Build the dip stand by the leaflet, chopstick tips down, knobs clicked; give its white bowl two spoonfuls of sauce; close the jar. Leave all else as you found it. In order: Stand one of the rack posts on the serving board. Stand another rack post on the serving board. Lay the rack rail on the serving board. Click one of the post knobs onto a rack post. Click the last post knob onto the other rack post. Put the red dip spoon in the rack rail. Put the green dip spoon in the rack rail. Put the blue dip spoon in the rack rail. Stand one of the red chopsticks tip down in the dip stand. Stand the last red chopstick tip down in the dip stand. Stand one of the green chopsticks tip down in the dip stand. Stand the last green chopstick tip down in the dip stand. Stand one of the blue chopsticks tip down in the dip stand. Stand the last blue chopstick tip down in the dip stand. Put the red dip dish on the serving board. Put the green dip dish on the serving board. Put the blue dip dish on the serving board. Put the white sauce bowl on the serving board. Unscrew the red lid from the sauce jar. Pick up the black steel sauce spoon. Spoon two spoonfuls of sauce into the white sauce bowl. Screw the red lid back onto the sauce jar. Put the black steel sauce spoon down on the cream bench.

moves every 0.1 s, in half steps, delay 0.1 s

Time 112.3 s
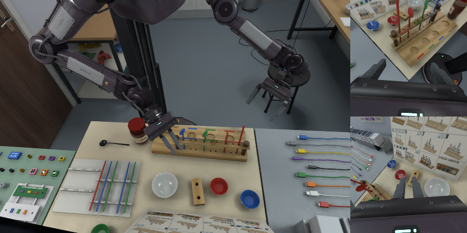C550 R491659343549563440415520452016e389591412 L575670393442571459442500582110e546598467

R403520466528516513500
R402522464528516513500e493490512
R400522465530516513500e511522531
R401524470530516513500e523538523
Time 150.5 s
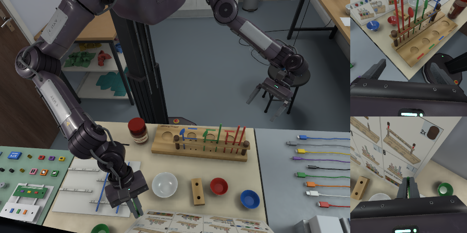C550 R464668297521586454413495450005e397585381 L576670393442571459442500582110e546599467

R589454522476472489500e496492498
R590452531477472487500
R590454541478472486500
R588454550477472484500
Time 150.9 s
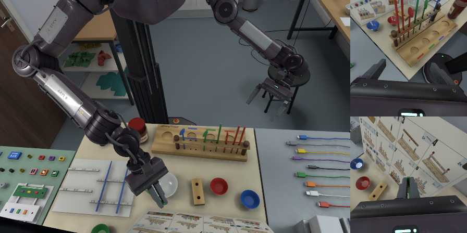C550 R484658302539575446425491434005e396584381 L576670393442571459442500582110e546599467

R588450557478474481500
R586450565480474480500e502506506
R584450572481476479500e502508506
R577450576481478479500
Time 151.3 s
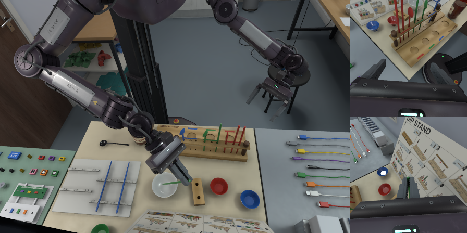C550 R504648315559560445438489422005e395585384 L576670393442571459442500582110e546599467

R569448582483478478500
R563446588486480476500
R556448592488482474500
R550450594487484473500
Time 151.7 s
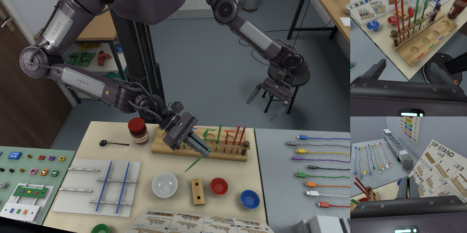C550 R519637333576542450449490415005e395588388 L576670393442571459442500582110e546599467

R540456600488488472500e503524541
R528462607492494469500e502526554
R513470607494500466500e502528568
R504482600497502466500e504526572
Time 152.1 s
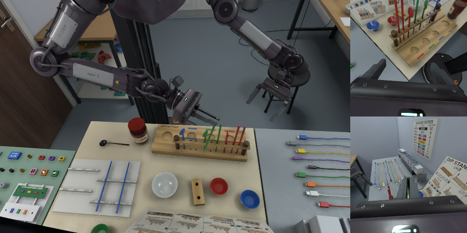C550 R527628354586520453453494412005e395593398 L576670393442571459442500582110e546598467

R500504569499502477500
R499524534499500488500
R499528510
R500520500
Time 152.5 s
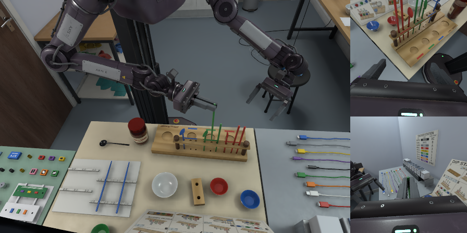C550 R527630367587507452452500412005e396598410 L575670393442571459442500582110e546599467

R498510501
hold
hold
hold
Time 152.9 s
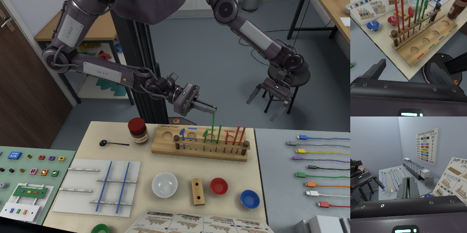C550 R527632366587507452452500412005e396598410 L576670393442571459442500582110e546599467

R504500502
R510502501499500503500
R507508503
R501514502
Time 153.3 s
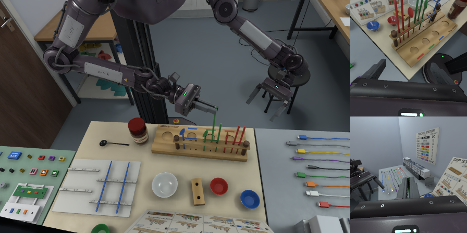C550 R528633366587508452452499412005e397599410 L575670393442571459442500582110e546599467

R499518503
R498522504
R498534504
R497544502
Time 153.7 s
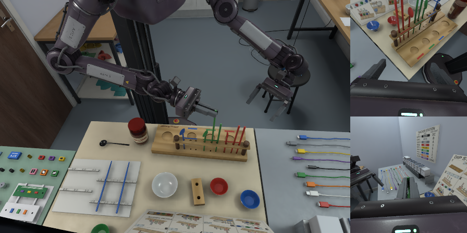C550 R528638366587508452452499412005e398600410 L576670393442571459442500582110e546599467

R499544503
R499538503
R499530503
R499520503
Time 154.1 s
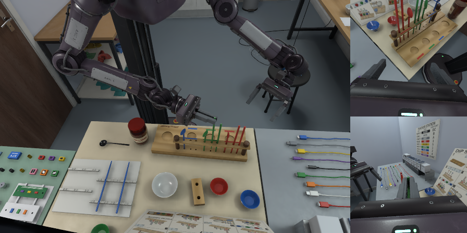C550 R528647366587508452452499412005e401603412 L576670393442571459442500582110e546599467

R498510504
hold
hold
hold
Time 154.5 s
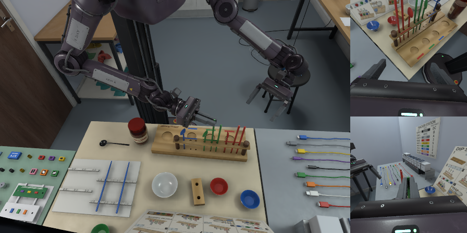C550 R528649366587508452452499412005e402604412 L576670393442571459442500582110e546599467

hold
hold
R498500501
R498502501
R498506504
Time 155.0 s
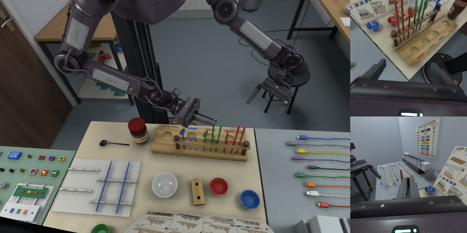C550 R528649366587508452452499412005e402604412 L576670393442571459442500582110e546599467

R498510504
R499512503
R499514503
R499514503
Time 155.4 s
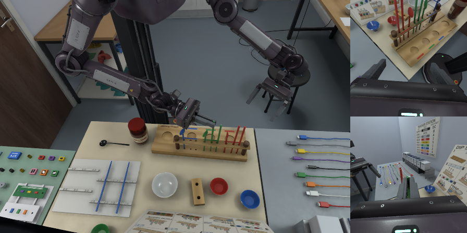C550 R527652366587508452452499412005e403605412 L576670393442571459442500582110e546599467

R499510503
R499506503
hold
hold
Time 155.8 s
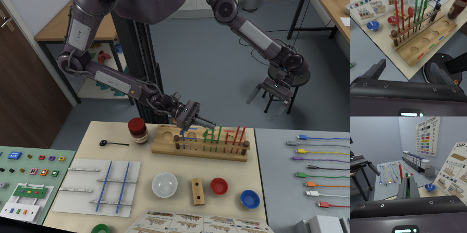C550 R527654366587508452452499412005e404606413 L576670393442571459442500582110e546599467

R499498503500500500510
R499498503500500500508
hold
hold
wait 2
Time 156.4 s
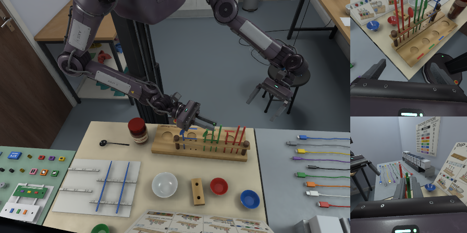C550 R527654366587508452452499412015e404606413 L576670393442571459442500582110e546599467

hold
hold
R482498512
R462496518501502502500
R448502508508506504500
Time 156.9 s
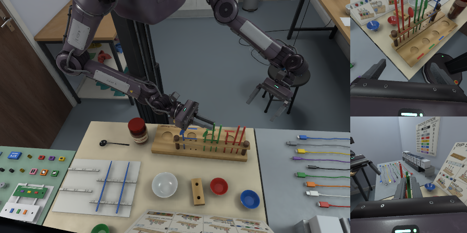C550 R525654368587509452452499412013e403605413 L576670393442571459442500582110e546599467

R443510490514510507503
R441516472521514510500
R440520460526516514500
R442524457529518514500
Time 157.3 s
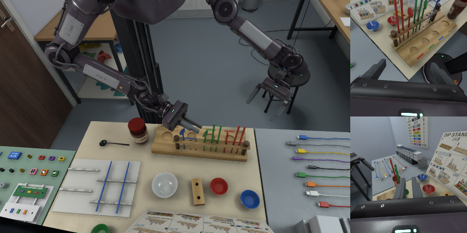C550 R512657364582521447444507417016e396599415 L575670393442571459442500582110e546599467

R442524457529518514500
R441522458527518516500
R439522459527518516500e481474482
R439524459527518516500e483474478
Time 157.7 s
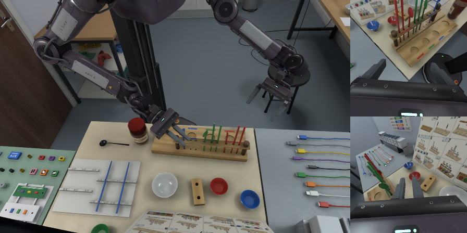C550 R501662355572539443434516427016e391592415 L576670393442571459442500582110e546599467

R440522460529518514500e485476477
R440522460529518514500
R440522460527518516500
R439522462527518516500
